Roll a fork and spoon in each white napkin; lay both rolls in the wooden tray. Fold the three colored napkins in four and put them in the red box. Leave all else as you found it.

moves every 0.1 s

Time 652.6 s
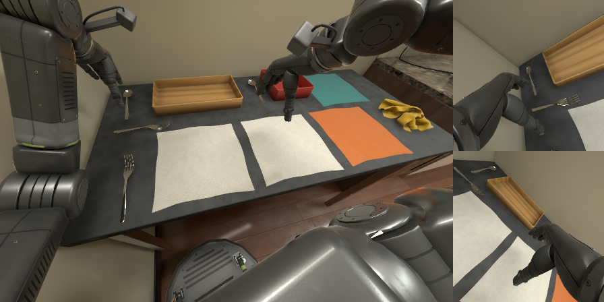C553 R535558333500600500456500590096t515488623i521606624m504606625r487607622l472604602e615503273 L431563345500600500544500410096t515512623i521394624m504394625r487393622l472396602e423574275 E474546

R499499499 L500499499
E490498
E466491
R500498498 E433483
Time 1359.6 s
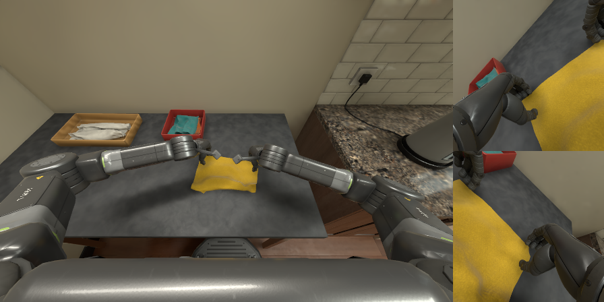C553 R530642338500600499494501600037t515521625i521573625m504572625r488573621l472575610e606597283 L478642346500600500476500403037t515479624i521428626m504427625r488427621l472425609e398585293 E500553

R496508500500500500500 L500509498
R498506499
hold
L500499499
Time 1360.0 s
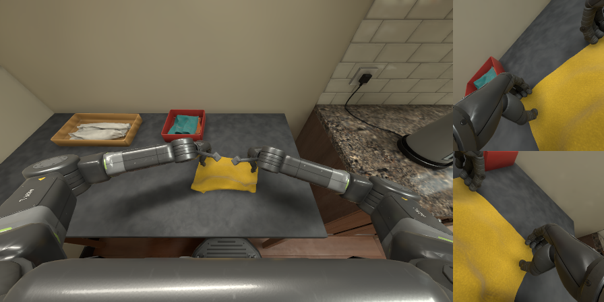C553 R530644338500600499494501600037t515521625i521573625m504572625r488573621l472575610e605598284 L478644346500600500476500403037t515479624i521428626m504427625r488427621l472425609e399586292 E500553

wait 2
L500500499
R500501499 L500501499
R500502499 L500502499
R500503499 L500503499
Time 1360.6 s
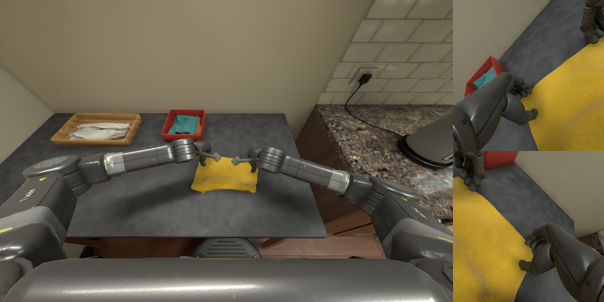C553 R530645338500600499494501600037t515521625i521573625m504572625r488573621l472575610e605598283 L478645346500600500476500403037t515479624i521428626m504427625r488427621l472425609e399586292 E500553

R500503499 L500503499
R500503499 L500504499
Rt500501500
hold
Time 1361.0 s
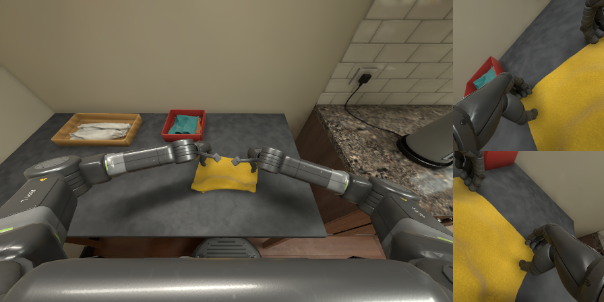C553 R530645339500600499494501600037t515521625i521572625m504572625r488573621l472575610e605598284 L478645346500600501476501403036t515479624i521428625m504427625r488427621l472425609e399587292 E500553

Rm500501501
Ri500500501
Li501499500
hold
Rm499502500 Lt501500500
hold
Rt501501500
R500504499500500500500
Ri501501500 L500503499
R500503499 Lt501500501
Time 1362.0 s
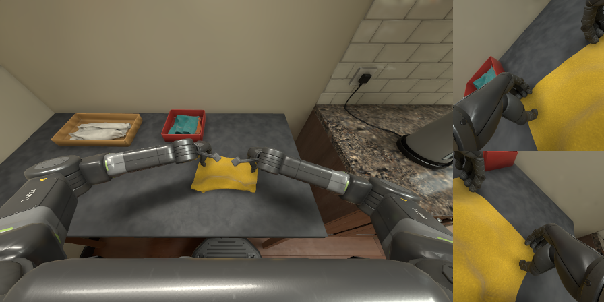C553 R530645339500600500494500600037t515522624i521572626m503574625r488573621l472575610e605599284 L478645346500600501476501403037t515479624i521428625m504427625r488427621l472425609e399587293 E500553

R500503499m501499500
Ri500501500 Li500498501
hold
Lt501500500m500501500
hold
Rt500499500
Li499499500m500499500
Rt500505500i500495500m500495500r500495500l500496500 Lt501494500i500506500m500505500r500505500l500506500
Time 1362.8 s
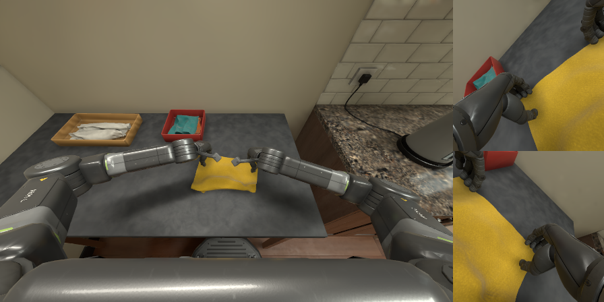C553 R530645339500600500494500600036t515522624i521572625m504573625r488573621l472575610e605599284 L478645346500600501476501403036t515479625i521428626m504428625r488427621l472425609e399587292 E500553

Lt500494500
Ri500494500m500495500r500495500l500496500 Lt500494500i500507500m500505500l500506500
Rt500505500i500494500m500495500r500495500l500495500 Lt500494500i500507500m500505500r500504500l500505500
Ri500494500m500495500l500494500 Lt500494500i500507500m500505500r500504500l500505500
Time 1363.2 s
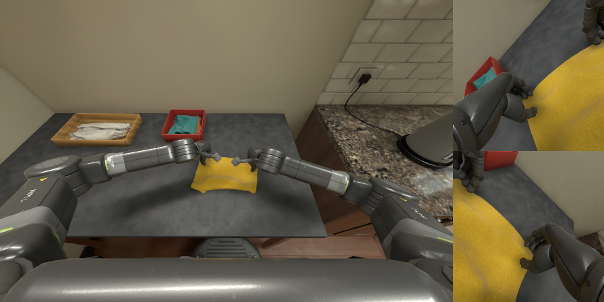C553 R529645339500600500494500600025t515526624i521566626m504566625r488567621l472569610e605599284 L478645346501600501476501403025t515474625i521435626m504434625r488432621l472432609e399587293 E500553

Rt500505500i500494500m500495500r500495500l500494500 Lt500494499i500507499m500505500r500504500l501505500
Rt500505500i500494500m500495500r500495500l501494500 Lt500493499i500507499m500505500r500504500l501505500
Rt500505500i500494500m500495500r500495500l501494500 L499503499i500506500m500505500r500504500l500505500
Rt500505500i500494500m500495500r500495500l500494500 Lm500505500r500504500l500504500
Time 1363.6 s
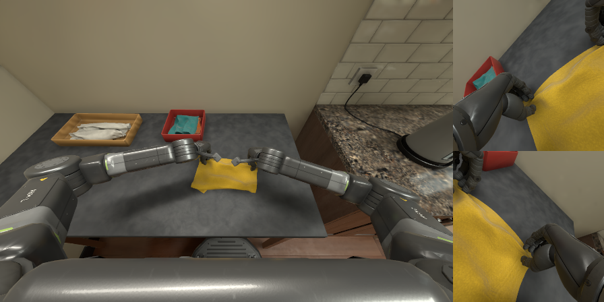C553 R529645339500600500494500600013t515531625i521559626m504560625r488560621l473561610e605599284 L478645346500600500476500403011t515468624i521443625m504441625r488438621l473439609e399587293 E500553

Rt500505500i500494500m500495500r500495500l500494499 Lt500495500i500505500m500505500r500504500l500505500
Rt501505500i500494500m500495500r500495500l500494499 Lt500496500i500506500m500505500r500504500l500505500
Rt501506500i500494499m500495500r500495500l500494500 L499504498t500496500i500505499m500505500r500505500l500505500
Rt500506500i500493498m500495500r500495500 Lt500495500i500505499m500505500r500505500l500505500
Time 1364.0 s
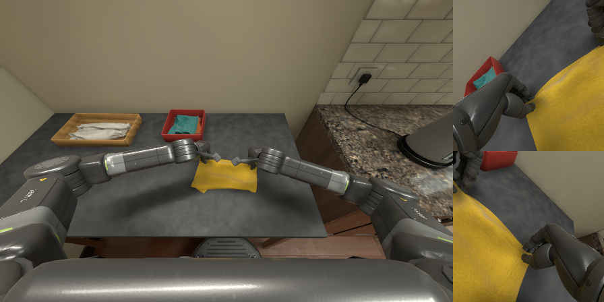C553 R529645339500600500494500600002t515536625i521552626m504553625r488554622l472553609e605599283 L478645346501600501476501403001t515464625i521449626m504447625r488443621l472445609e399587292 E500553

Rt500506500m500495500r500495500l500495500 Lt500499500m500505500r500505500l500505500
Rt500501499i499498499m500494499r500495500 Lt500498499i500503499m500501499r500505500l500505500
R500503499t501516495i498490497m500495498r500496500 Lt502484495i499509497m500504498r500507500
Rt503529487i498483493m500493495 Lt503471488i498514494m501507496
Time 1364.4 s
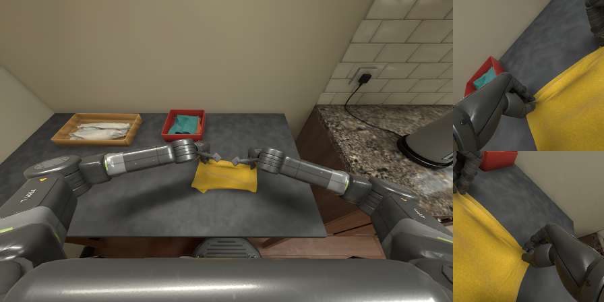C553 R529645339500600500494500600000t515537625i521552626m504550626r488549622l472549609e605599284 L478645346500600501476501403000t515464625i522451625m504449625r488449622l472450609e399587292 E500553

Rt505539480i498477490m501491494 L499503499t505462481i497518491m501510495
R501503500
Li497519491
hold
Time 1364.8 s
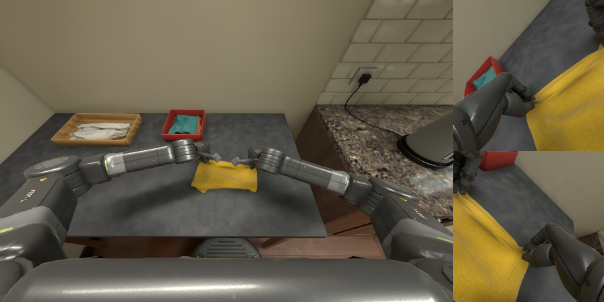C553 R529645339500600500494500600000t514537625i520551626m505551626r488547622l472549609e605599284 L478645346500600500476500403000t514461624i521450625m505450625r488453622l472451609e399587292 E500553

L499503500i497520490
L499504500
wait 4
L499503500
R500504500
hold
hold
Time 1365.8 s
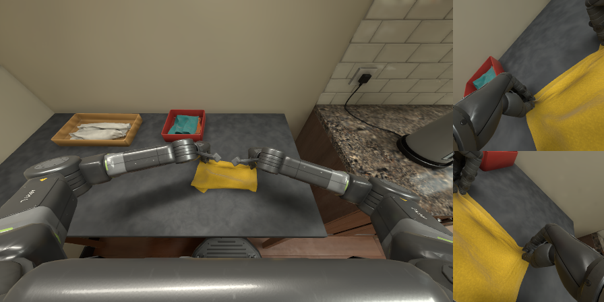C553 R529645339500600500494500600000t515538625i520551626m505551626r488547622l472549609e605599284 L478645346500600500476501403000t514461624i522450625m505450625r488453622l472451609e399587292 E500553

R500496499 L500496500
R500489500 L500488500
R500482501 L500481501
R500478501 L500478500
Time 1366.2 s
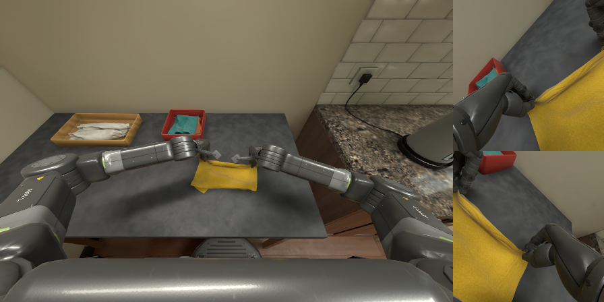C553 R529641338500600500494500600000t515538625i520551626m505551626r488547622l472549609e605598284 L478641346500600500476500403000t514461624i522450626m505450625r488453622l472451609e398585292 E500553

R500476500500499500500 L500476500500499500500
R500475501 L499475500
R499475503500499500500 L499474501500499500500
R498473505500498500500 L498473501500499500500e498486505
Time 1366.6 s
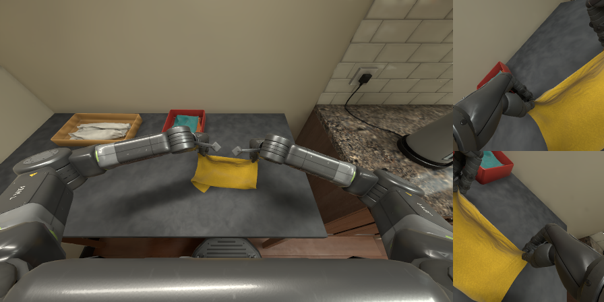C553 R529631340500600500493500600000t515538625i520551626m505551626r488547622l472549609e605595287 L478631347500600500477500403000t514461624i522450626m505450625r488453622l472451609e398582294 E500553

R498471506 L497471501500498500500e498484505
R498469506500498500500 L497470501500498500500
R497468507 L497468502500498500500
R497467508500498500500e496484514 L496467503
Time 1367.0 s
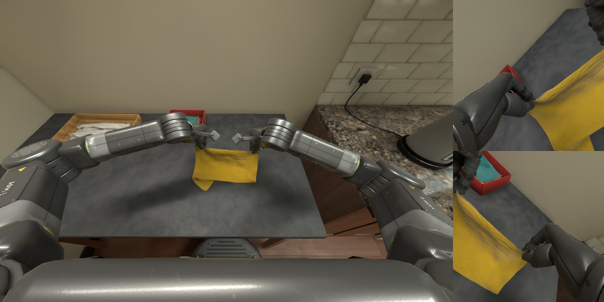C553 R528620343500600500491500600000t515538625i520551626m505551626r488547622l472549609e604590291 L477620348500600500480500402000t514461624i522450626m505450625r488453622l472451609e397576296 E500553

R497466509500498500500e496483515 L496466503500498500500
R496466509500498500500e495483515 L495466503
R495466508500498500500 L494466503499498500500
R493466508 L493466504
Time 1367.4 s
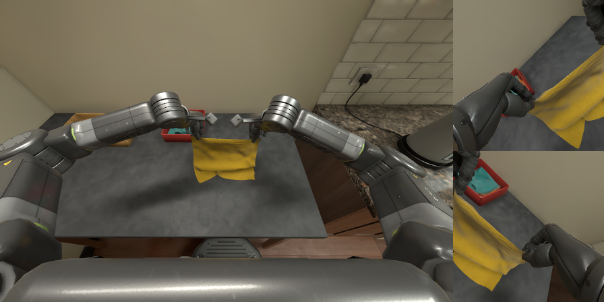C553 R527606346500600500488500599000t515538625i520551626m505551626r488547622l472549609e602583297 L475607349500600499482499402000t514461624i522450626m505450625r488453622l472451609e396570297 E500553

R492467508500498500500 L492467505500499500500
R492467509500498500500 L491468506500499500500
R492469509501498500500 L491469506500499500500e499483502
R493471510501498500500 L492470505500499500500e499482502
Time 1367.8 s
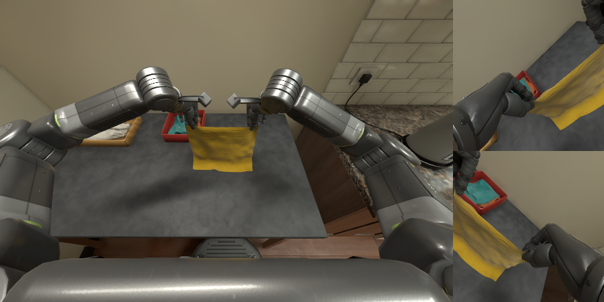C553 R523594350500600500485500599000t515538625i520551626m505551626r488547622l472549609e597578302 L471595352500600499483499401000t514461624i522450626m505450625r488453622l472451609e395564298 E500553

R493473509 L493472506
R494474509500499500500 L493474507500499500500
R494475509 L494476507
R495477510 L495477507
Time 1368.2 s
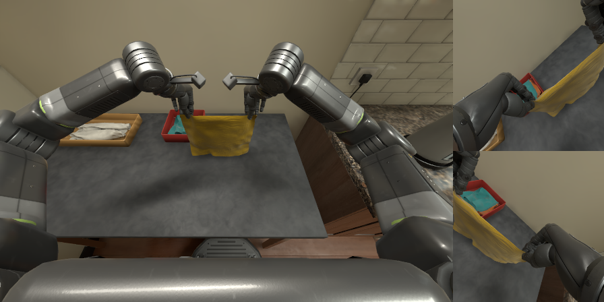C553 R521585354500600500484500599000t515538625i520551626m505551626r488547622l472549609e593572306 L469585355500600499485499401000t514461624i522450626m505450625r488453622l472451609e395558298 E500553

R495479509 L495479508
R495481509 L495481509
R495482509 L495482509
R496484508 L496483508501500500500
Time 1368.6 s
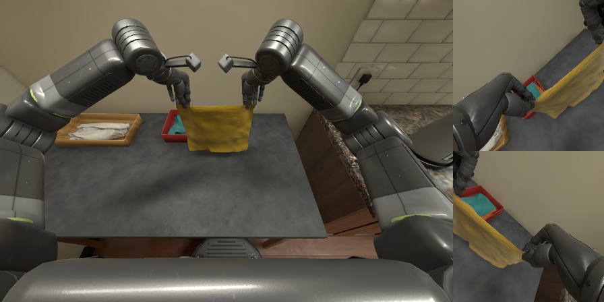C553 R519578358500600500484500599000t515538625i520551626m505551626r488547622l472549609e589567309 L467579358500600499484499401000t514461624i522450626m505450625r488453622l472451609e396555299 E500553

R498489504 L498489505
hold
hold
R501499499
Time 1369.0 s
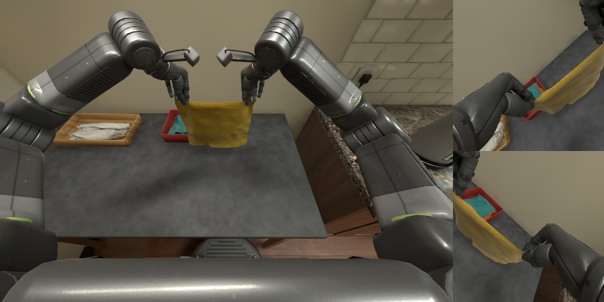C553 R518576359500600500484500599000t515538625i520551626m505551626r488547622l472549609e587565310 L466576359500600500484500401000t514461624i522450626m505450625r488453622l472451609e396554300 E500553

hold
L500499499
hold
hold
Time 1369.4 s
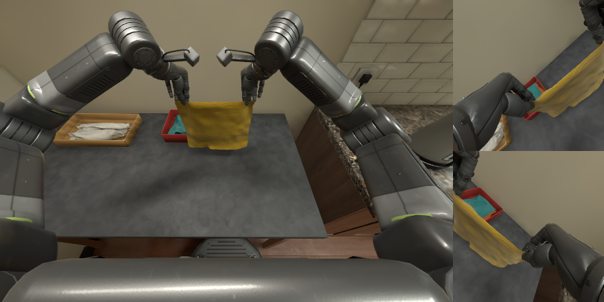C553 R518576359500600500484500599000t515538625i520551626m505551626r488547622l472549609e587565310 L466576359500600500484500401000t514461624i522450626m505450625r488453622l472451609e396554300 E500553

hold
hold
hold
hold
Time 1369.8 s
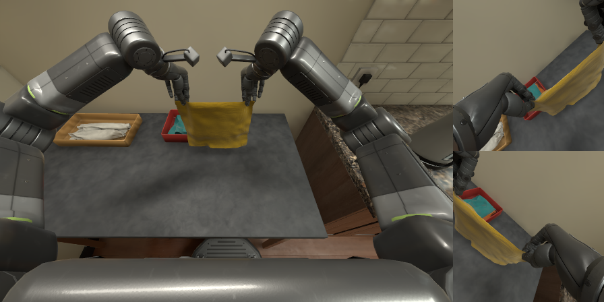C553 R518576359500600500484500599000t515538625i520551626m505551626r488547622l472549609e587565310 L466576359500600500484500401000t514461624i522450626m505450625r488453622l472451609e396554300 E500553

hold
hold
hold
hold
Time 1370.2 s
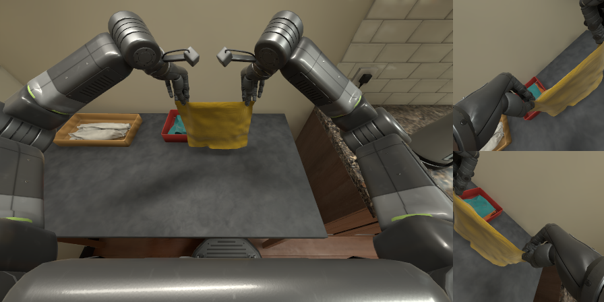C553 R518576359500600500484500599000t515538625i520551626m505551626r488547622l472549609e587565310 L466576359500600500484500401000t514461624i522450626m505450625r488453622l472451609e396554300 E500553

hold
hold
hold
hold
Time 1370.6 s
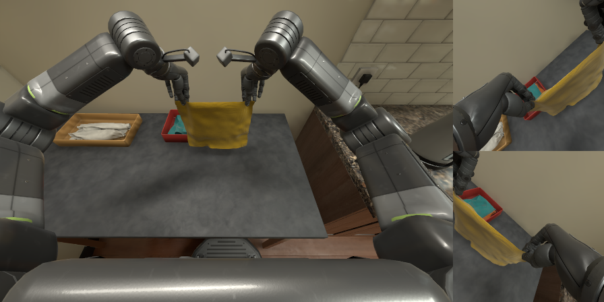C553 R518576359500600500484500599000t515538625i520551626m505551626r488547622l472549609e587565310 L466576359500600500484500401000t514461624i522450626m505450625r488453622l472451609e396554300 E500553

hold
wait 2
R500506499 L500506498
R500513499 L500513498
R501518499 L501517499
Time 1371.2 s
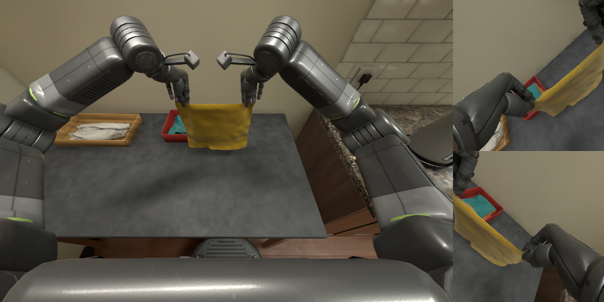C553 R518578359500600500484500599000t515538625i520551626m505551626r488547622l472549609e587567310 L466578359500600500484500401000t514461624i522450626m505450625r488453622l472451609e396555299 E500553

R501517499 L501517499
R501517499 L501516499
R501515498 L501515498
R501514493e505506496 L501514493
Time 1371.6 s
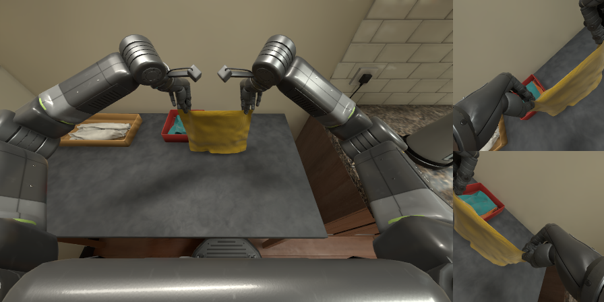C553 R518584359500600500484500599000t515538625i520551626m505551626r488547622l472549609e589571308 L466585359500600500484500401000t514461624i522450626m505450625r488453622l472451609e395559298 E500553

R500513488 L501513488
R500512480 L500512480
R501513475 L500512475e490503491
R501513473 L500513473
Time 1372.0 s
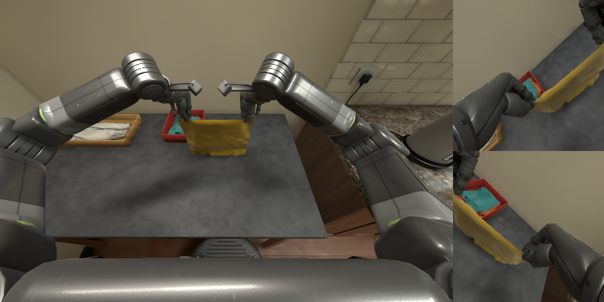C553 R518591353500600500484500599000t515538625i520551626m505551626r488547622l472549609e592574306 L466591353500600500484500401000t514461624i522450626m505450625r488453622l472451609e392561295 E500553

R501514474 L500514474
R501515476 L501516475
R501517477 L500516477
R500518476 L500517477
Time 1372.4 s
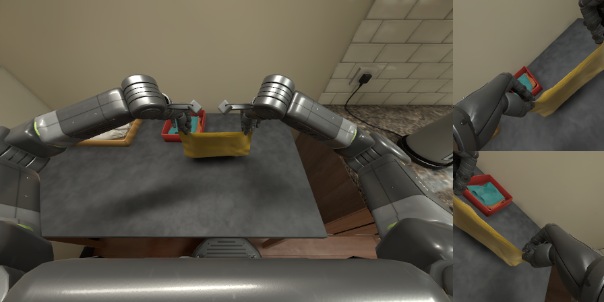C553 R518597344500600500484500599000t515538625i520551626m505551626r488547622l472549609e594579303 L466597344500600500484500401000t514461624i522450626m505450625r488453622l472451609e389564292 E500553

R500518476 L500517477
R501517477 L501518476
R501517478 L501517477
R501517479 L501516478
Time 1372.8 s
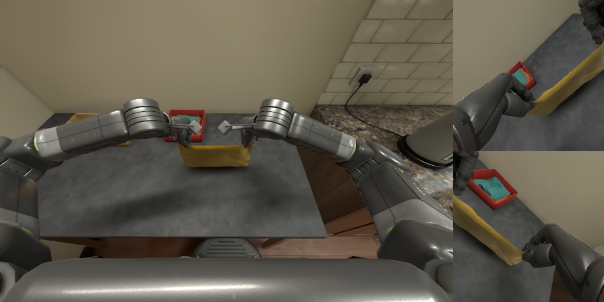C553 R518604335500600500484500599000t515538625i520551626m505551626r488547622l472549609e596584300 L467604335501600500484500401000t514461624i522450626m505450625r488453622l472451609e387568289 E500553

R500516479 L500516480
R500515481e504507494 L500515481
R500515482 L500515482
R501513483 L501513483
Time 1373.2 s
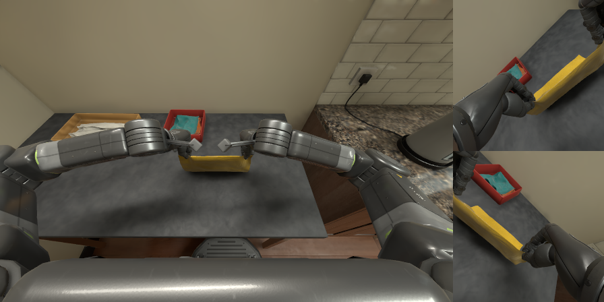C553 R518611328500600500484500599000t515538625i520551626m505551626r488547622l472549609e598587297 L466611328501600500484500401000t514461624i522450626m505450625r488453622l472451609e385571286 E500553

R501512484 L501512484
R501512485 L500512485e498503495
R500512487 L500512486
R500511487 L500511487
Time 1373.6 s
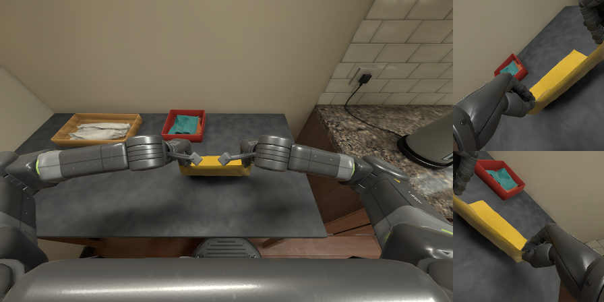C553 R518616322500600500484500599000t515538625i520551626m505551626r488547622l472549609e598591295 L466616322500600500485500401000t514461624i522450626m505450625r488453622l472451609e384573284 E500553

R501510488 L501510488
R501506492
L500502497
hold
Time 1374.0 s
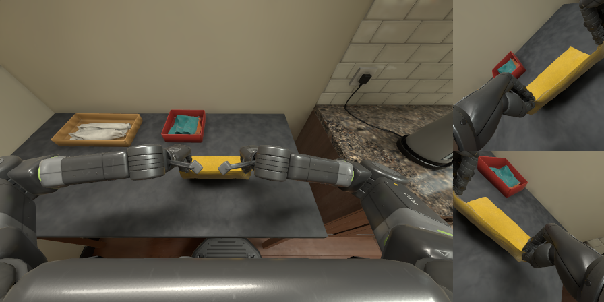C553 R518619319500600500484500599000t515538625i520551626m505551626r488547622l472549609e599593293 L466619319501600500484500401000t514461624i522450626m505450625r488453622l472451609e384575283 E500553

hold
hold
L501499499
hold
R501499500
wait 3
R501502503 L500501504
R501504508 L500504508
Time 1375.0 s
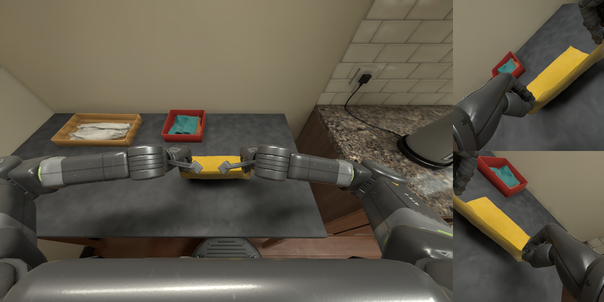C553 R519619320500600500484500599000t515538625i520551626m505551626r488547622l472549609e599593293 L467619320500600500484500401000t514461624i522450626m505450625r488453622l472451609e384575283 E500553

R500506511 L499506511
R500506512 L500506511
R499507512 L500507512
R500508512 L500508512
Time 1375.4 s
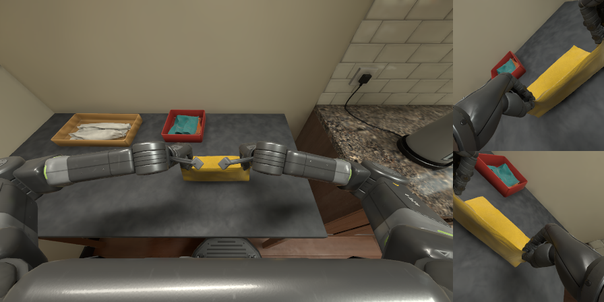C553 R518622324500600500484500599000t515538625i520551626m505551626r488547622l472549609e599593293 L466622324500600500484500401000t514461624i522450626m505450625r488453622l472451609e384576283 E500553

R500510513 L500509514
R501511514 L500510514
R501512515 L501512515
R501512515 L500513515
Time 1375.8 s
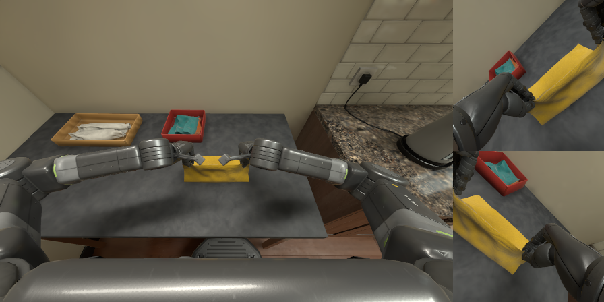C553 R518626330500600500484500599000t515538625i520551626m505551626r488547622l472549609e599594292 L466626330500600500484500401000t514461624i522450626m505450625r488453622l472451609e386577284 E500553

R500513515 L500513515
R500513515 L500513515
R501513515e499500501 L500513515
R501512514e499499501 L500512514e505502505
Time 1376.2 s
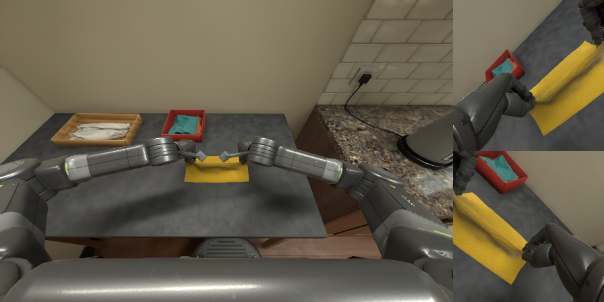C553 R518632336500600500484500599000t515538625i520551626m505551626r488547622l472549609e599595292 L466632336500600500484500401000t514461624i522450626m505450625r488453622l472451609e387580284 E500553

R501511513 L501511513
R500511512 L501510512
R500510510 L500510510
R500510508 L500510508
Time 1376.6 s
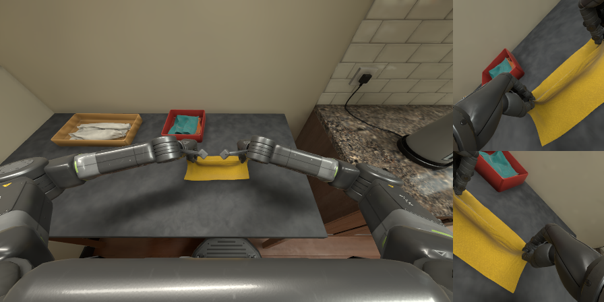C553 R518636341500600500484500599000t515538625i520551626m505551626r488547622l472549609e598595292 L466636341500600500484500401000t514461624i522450626m505450625r488453622l472451609e389581286 E500553

R501509506 L500510506
R501509505 L501509504
R501505502 L500505502
R500502500
